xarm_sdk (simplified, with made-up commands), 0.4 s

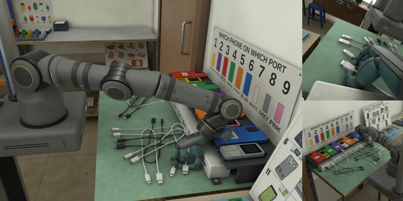R 479 -215 -3, -11 -36 -93, -96 28 0, 5, tips 15 25 90, 15 50 91, 5 37 57. Base. Camera 298 -731 502, 14 88 -46, 99 -14 1
arm.set_servo_cartesian([479.1, -215.2, -2.7, 179.8, -21.8, -106.2])
arm.set_gripper_position(58)
arm.move_thumb(14.9, 25.4, 89.8)
arm.move_index(15.1, 50.4, 91.2)
arm.move_middle(5.5, 36.6, 56.7)
base.move(0.0, 0.0, 0.0)

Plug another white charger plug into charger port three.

arm.set_servo_cartesian([477.5, -211.7, 34.7, 180.0, -21.9, -101.2])
arm.set_gripper_position(0)
arm.move_thumb(14.8, 30.9, 87.8)
arm.move_index(16.1, 44.4, 88.2)
arm.move_middle(5.5, 37.1, 54.7)
base.move(0.2, 0.2, 0.0)
